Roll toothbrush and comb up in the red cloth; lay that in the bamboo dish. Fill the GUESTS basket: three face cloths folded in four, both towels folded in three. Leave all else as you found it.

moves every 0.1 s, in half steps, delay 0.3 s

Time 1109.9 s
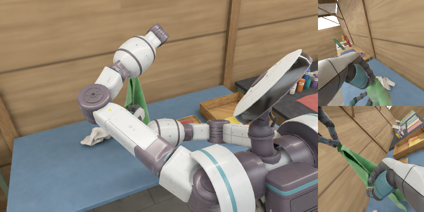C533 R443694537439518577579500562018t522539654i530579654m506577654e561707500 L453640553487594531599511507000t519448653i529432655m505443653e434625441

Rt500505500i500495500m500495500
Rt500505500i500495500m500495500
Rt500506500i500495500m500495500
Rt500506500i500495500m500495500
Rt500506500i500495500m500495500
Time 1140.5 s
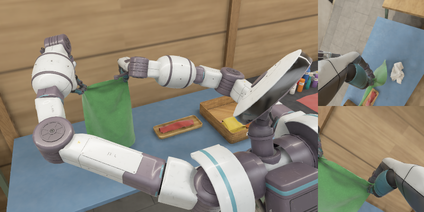C533 R444647541480587546466450580000t521547654i530563655m505559654e572648519 L394647519520567571501427569000t519448653i529432655m505443653e412629398

hold
hold
R501508497 L501510497
R503520492499500498500e505504502 L502520495502502499500
R504530489497500499500 L505530491
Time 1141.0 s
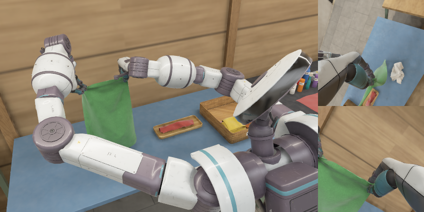C533 R444647541480587546466450580000t521547654i530563655m505559654e572648519 L394647519520567571501427569000t519448653i529432655m505443653e412629398

R504532485497500499500 L506534489500502500500
R507536482497500497500 L506538484500502500500
R510534478495500498500 L509534481501504502500
R513532475495500498500 L510530474
R513528470497500497500e505510502 L512530468501502502500
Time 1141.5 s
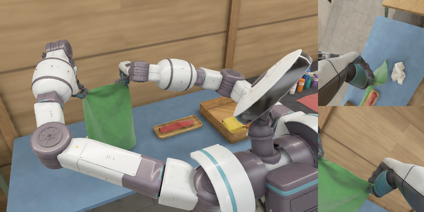C533 R445653539481587545466452581000t521547654i530563655m505559654e573651520 L395653518521567571502427568000t519448653i529432655m505443653e410632395

R512526468497500497500 L513526466501502502500
R514524468495500498500 L515524465501504502500
R514526468494500496500 L515524465
R512522468 L514524468501502502500
R512524468497500497500 L514524468501502502500
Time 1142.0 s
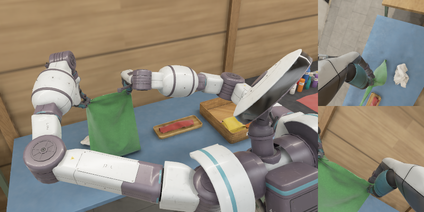C533 R448662531482589541465455582000t521547654i530563655m505559654e574655520 L398662511521567571505426568000t519448653i529432655m505443653e408637385

R514526468495500498500e500510500 L513524466501502502500
R514526468495500498500 L513524466
R514524468497500497500 L514526468500504500500
R514526468497500497500 L514528468501504502500
R512526468495502498500 L514528468
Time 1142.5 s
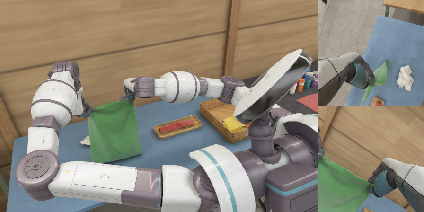C533 R452669522484591538464459584000t521547654i530563655m505559654e575660521 L402669501521567572508426567000t519448653i529432655m505443653e406642373

R512528468e497510499 L512526468498502501500e502506464
R513526470497500497500e503490503 L512526468499502503500
R513526470496500495500e506474504 L514526468501502502500
R513524470495500498500e506468504 L514526468501504502500
R514526468495500498500e506466504 L514526468
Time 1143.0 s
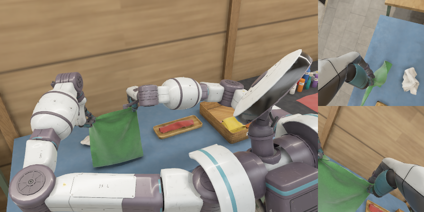C533 R455676513485593535464462585000t521547654i530563655m505559654e575664520 L405676492521567571510426566000t519448653i529432655m505443653e406645363

R514526468494500496500e503466503 L514528468500502500500
R512524468494500496500e503464501 L512526468501502502500
R513526470494500496500e503464501 L512528467499504503500
R515526469494500496500e500468500 L514526468
R515526469494500496500e497484499 L515524469501502502500
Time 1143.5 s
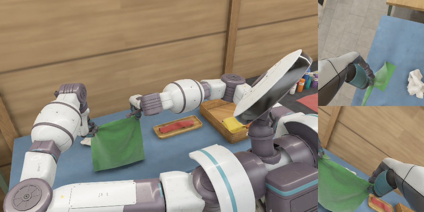C533 R459684505487594531463466587000t521547654i530563655m505559654e576656521 L409684484521567572513426565000t519448653i529432655m505443653e407648353

R511520471495500498500e497482497 L513522470501502502500
R510520474495500498500e496474495 L512520473501502502500
R509516481495500498500e499482498 L508516479501502502500
R507512486495500498500e500498500 L506512484
L503508492
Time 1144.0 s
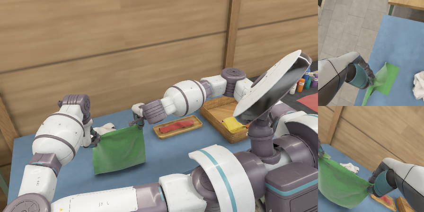C533 R463691496489596527463471588000t521547654i530563655m505559653e576649521 L413691475521567571516426565000t519448653i529432655m505443653e408651343

hold
hold
hold
hold
hold
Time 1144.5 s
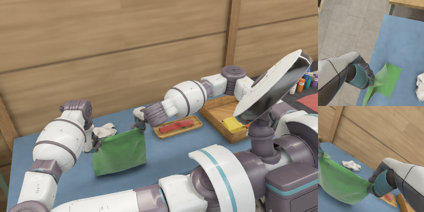C533 R464693493490597524462474589000t521547654i530563655m505559653e576647521 L414694471521567571517426564000t519448653i529432655m505443653e409652339

hold
hold
hold
hold
hold
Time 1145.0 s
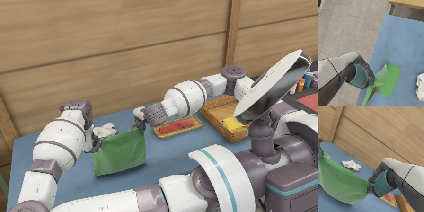C533 R464693493490597524462474589000t521547654i530563655m505559653e576647521 L414694471522567571517426565000t519448653i529432655m505443653e409652339

hold
R503500492 L503500492501502502500
R506500484 L507500482502504504500
R509500476499500498500e497476497 L511500471501504506500
R511498471e492458492 L512498467501504506500
R512498468497500499500e492466492 L515498465502504505500
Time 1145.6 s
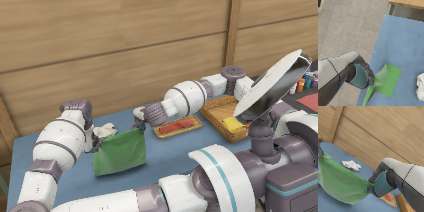C533 R464693492490597524462474589000t521547654i530563655m505559653e575647521 L415694471522567571518426564000t519448653i529432655m505443653e409652339

R512500468e495466493 L515500465502506505500
R512500473497500497500e493458490 L514500463501508508500
R509500476496500495500e494466492 L513500466501508508500
R504504489492500497500 L508506483
R498508505492500497500 L499510503501502502500
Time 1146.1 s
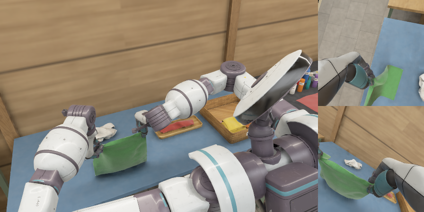C533 R467694485490597523462475589000t521547654i530563655m505559653e574639519 L418694462521567571525426562000t519448653i529432655m505443653e412655329

R490510526492500497500 L491510524
R486510537494500496500 L486510532
R485510540495500498500 L485510535499498498500
R485510535496500500500 L485510535
R486512532496500500500e509508505 L485512535499498498500
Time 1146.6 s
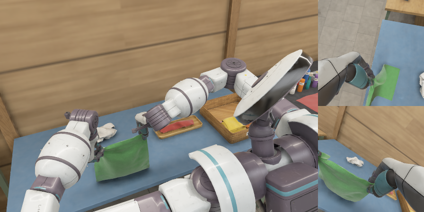C533 R468695483493598517461481590000t521547654i530563655m505559653e574637519 L419695459521567571531426560000t519448653i529432655m505443653e413655326

R487514534497500497500e509504505 L487514534499498498500
R487516534497500497500 L486516532499496498500
R486520532496500500500 L485520531499496498500
R486522532496500500500 L487522530499498498500
R489526529495500498500 L489524529501498497500
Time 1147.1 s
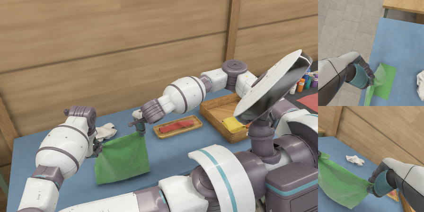C533 R464698493495599513461486591000t521547654i530563655m505559653e576640520 L415698469521567571528426561000t519448653i529432655m505443653e410654336

R491528528 L489526525501496497500
R490528526497500499500e504532505 L489528525498496496500
R488526527496500500500e504534505 L489528525498496496500
R488530527496500500500 L488528527499496498500
R490528526497500499500 L490528526499496498500
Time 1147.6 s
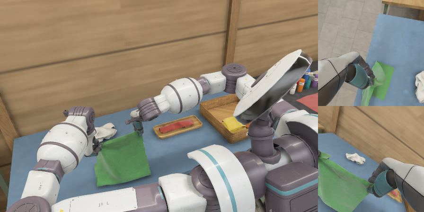C533 R460705502497600509461491592000t521547654i530563655m505559653e577645521 L412705477521567571524426563000t519448653i529432655m505443653e408654343

R490528526497500499500 L489526525500496496500e496498526
R489528525496500500500 L489528525500496496500e496496526
R490526526 L487526525499496498500
R490530526497500499500 L487528525499496498500
R489526529497500499500 L489526529500496496500
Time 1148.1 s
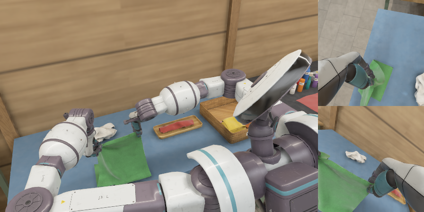C533 R457713509499600505461495592000t521547654i530563655m505559653e577652522 L409713485521567571520426564000t519448653i529432655m505443653e407654351

R488526527497500499500 L488528527498496496500
R490526526497500499500 L489528525498496496500
R491526524e497510499 L490524522
R492524521498500501500e497508499 L492522521499498498500
R492516517 L494516516499498498500
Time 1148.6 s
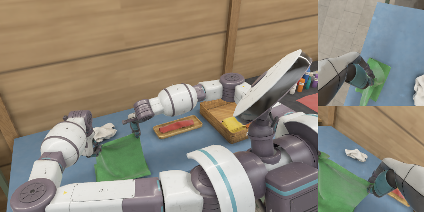C533 R454720516500600502461498592000t521547654i530563655m505559653e576657521 L405720492521567571515426566000t519448653i529432655m505443653e406654359

R494512511 L496512511
R498506505 L498506505500498500500
L498502501
hold
hold
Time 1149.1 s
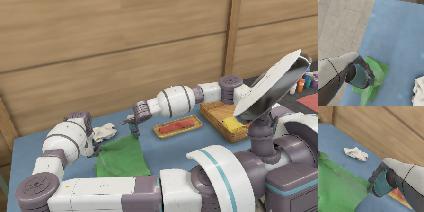C533 R452726521500600500461500592000t521547654i530563655m505559653e575660521 L403726497521567571512426567000t519448653i529432655m505443653e405656365

hold
hold
R498506505497500499500 L498506505
R497512512495500498500 L495512513501498497500
R494518520495498498500 L492520521
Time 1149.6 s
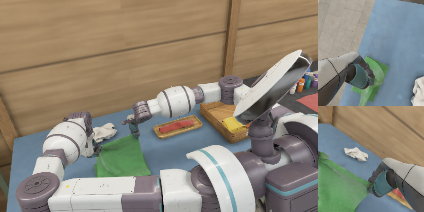C533 R452726522500600500461499592000t521547654i530563655m505559653e576660521 L403726497521567571512426567000t519448653i529432655m505443653e405656366

R493522523495498498500 L492522526499498498500
R491526524494500496500 L491524528499498498500
R492526526494500496500 L491524528499498498500e501500537
R492524526493500499500 L491526528498498496500
R493524525493500499500 L491524530501496497500
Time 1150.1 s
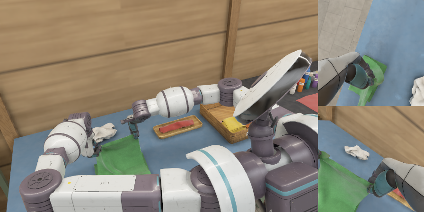C533 R450730526502600496461504592000t521547654i530563655m505559653e575663521 L401730502521567571510426567000t519448653i529432655m505443653e405657370

R494528527495500498500 L491528528501496497500
R492524527495500498500 L489524529
R492524526495500498500e489508494 L491524528499498498500
R493526523495500498500 L491526528498496496500
R491526524495500498500 L489524529
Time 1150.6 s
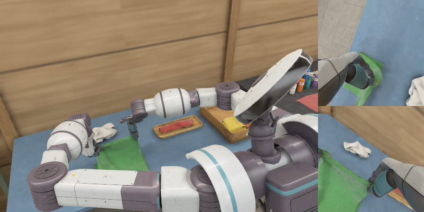C533 R448737533505599490461511591000t521547654i530563655m505559653e572667519 L399737510521567571506426567000t519448653i529432655m505443653e406658379

R492526526495500498500 L489524529499498498500
R493526525495500498500 L491526530499498498500
R493524525495500498500 L491526530499496498500e507506536
R492526526496500500500 L491524528e507504536
R492526526496500500500 L491524528499496498500
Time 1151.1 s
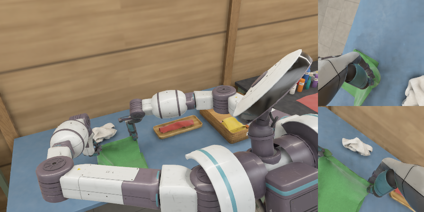C533 R446744539508598484461518591000t521547654i530563655m505559653e568671516 L396745518522567571503427568000t519448653i529432655m505443653e407662389

R493526525495500498500 L491524528
R493526525495500498500 L489526529501498497500
R493528525495500498500 L489526529501496497500
R493528523495500498500 L491526530499496498500
R493528525495502498500 L491526528
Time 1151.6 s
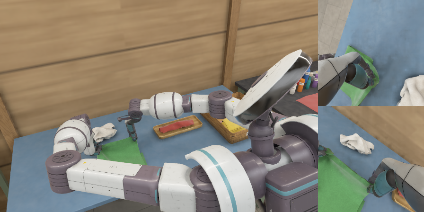C533 R444751546509597478462524589000t521547654i530563655m505559653e563676513 L393751526521567571500427569000t519448653i529432655m505443653e409665400

R492528526497500497500 L492528527499496498500
R491530524497500497500 L491526528499496498500
R491530524495500498500 L490526526499496498500
R493528523495500498500 L492526526499496498500
R494526520495500498500 L493522523499496498500
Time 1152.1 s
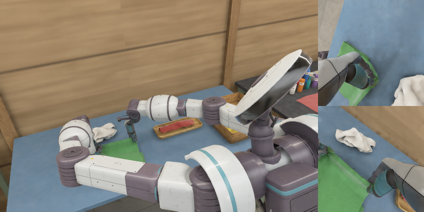C533 R442759553512596473462530588000t521547654i530563655m505558653e555680507 L391759534521567571496428569000t519448653i529432655m505443653e413670410

R496520515 L495516518
R498514510499500498500 L498512510
L498506505500498500500
hold
L500500500500500500500
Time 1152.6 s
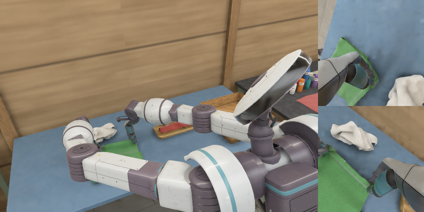C533 R441766558514594468463535586000t521547654i530563655m505558653e541683495 L389765540521567571493429570000t519448653i529432655m505443653e418675420

hold
hold
hold
hold
L498494505t506470486i499522490m502505497
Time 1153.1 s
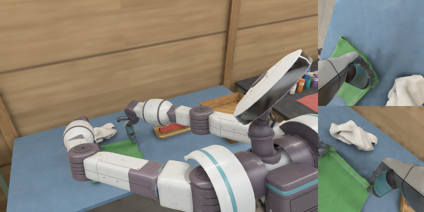C533 R441767558514594468463535586000t521547654i530563655m505558653e538683491 L389765541521567571492429569000t519448653i529432655m505443653e419675421

L496488511t504490494i500505496m500491501e505490515
L497480512t503520500i502485500m498471503
L496474511t503534501i503468501m500462502
L493472503t503538501i502470500
L493470499t500522500i500482499m502484499
L494476496t500507499i500496498
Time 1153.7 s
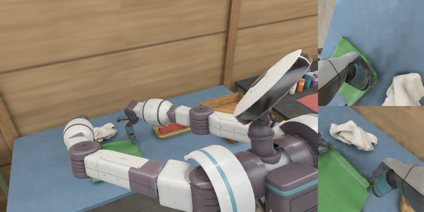C533 R441766558514594468463535586000t521547654i530563655m505558653e538683491 L388762543521567571492428569000t519449652i529429654m505434654e419674423

R500500500 L496484495i500501500
Lt500499500
hold
hold
hold
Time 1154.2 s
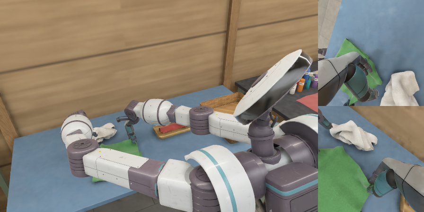C533 R441767558514594468463535586000t521547654i530563655m505558653e538683491 L387756542520567571492428569061t521483653i530401654m506402654e418671422

L498494496499506503500
L498488490497510508500
L496482486497514512500
L494480485496516517500
L493480484495518518500
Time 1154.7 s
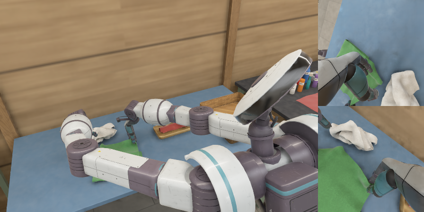C533 R441767558514594468463535586000t521547654i530563655m505558653e538683491 L386755542521568570495429570061t522483653i530402655m506402654e418671422

L495478483495518518500
L495476485495518518500e491470484
L495478483495520518500e492470486
L493478484495520519500
L493476484495518519500
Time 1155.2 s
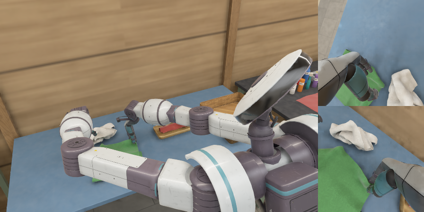C533 R441767558514594468463535586000t521547654i530563655m505558653e538683491 L385749537521574564518433572061t522483653i530402655m506402654e416665418

L496478480495518518500
L495478483495518518500
L495480485495518518500
L497482488496516515500
L496484491499512512500
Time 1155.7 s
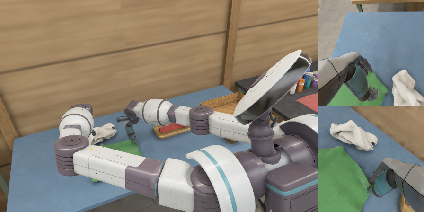C533 R441767558514594468463535586000t521547654i530563655m505558653e538683491 L383743532518580557542441569061t522483653i530402655m506402654e413658413

L496492491499508507500
hold
L500498500
L501500502498500501500
hold
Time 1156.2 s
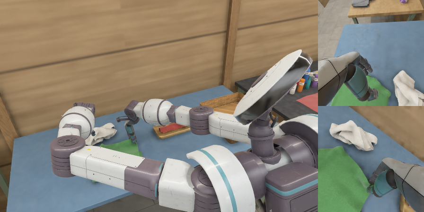C533 R441767558514594468463535586000t521547654i530563655m505558653e538683491 L382740529516584553556449565061t522483653i530402655m506402654e412655408

hold
hold
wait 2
Re504510500
hold
Re500512496
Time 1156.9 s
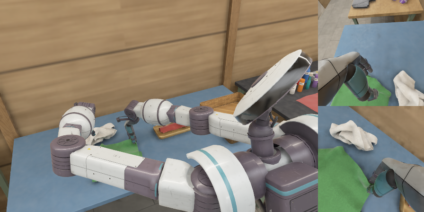C533 R441767558514594468463535586000t521547654i530563655m505558653e538683491 L382740529516584552556449565061t522483653i530402655m506402654e412655409

hold
Re499510494
hold
Rt504536484i498476489e497508493
R498498505t503526489i499485493m501499497
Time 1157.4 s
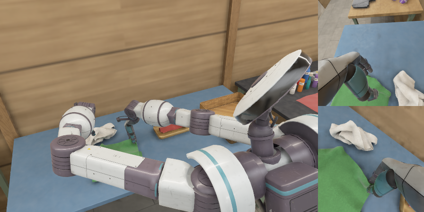C533 R441767558514594468463535586000t521547654i530563655m505558653e538685491 L382740529516584552556449565061t522483653i530402655m506402654e412655409

R497498508501500502500t501504496i499505499m500514500
R497492508t500486499i499520499m500525502e491488495
R502496510503502501500t499481500i499522500m501519501e493490494
Rt500480501i499521499m501516501e494490496
Rt500492501i500508500m500507500e497498499
